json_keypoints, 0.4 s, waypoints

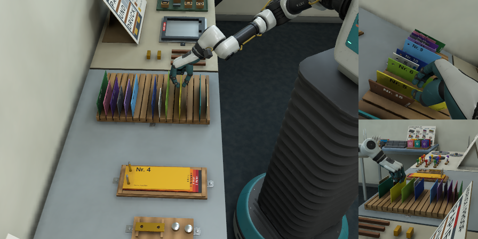R 412 -436 910, 18 19 -96, 87 -50 6, 9, tips 14 35 124, 23 59 125, 7 59 125, -10 40 66, -21 39 59. Base. Camera 903 498 1853, -31 -60 -74, -89 46 0
{"arm": {"points": [390.3, -459.5, 1026.1, 399.9, -429.1, 909.5, 424.8, -443.4, 911.4], "thumb": [14.4, 35.2, 123.9], "index": [23.4, 58.7, 125.3], "middle": [6.5, 59.2, 125.2], "ring": [-9.7, 40.0, 65.9], "little": [-21.5, 39.2, 59.4]}, "base": [0.0, 0.0, 0.000]}

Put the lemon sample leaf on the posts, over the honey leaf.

{"arm": {"points": [390.3, -459.8, 1011.9, 400.1, -429.6, 895.3, 424.8, -443.8, 897.2], "thumb": [13.7, 35.5, 124.1], "index": [23.5, 58.4, 125.3], "little": [-21.0, 39.4, 58.7]}, "base": [-0.1, -0.1, 0.000]}
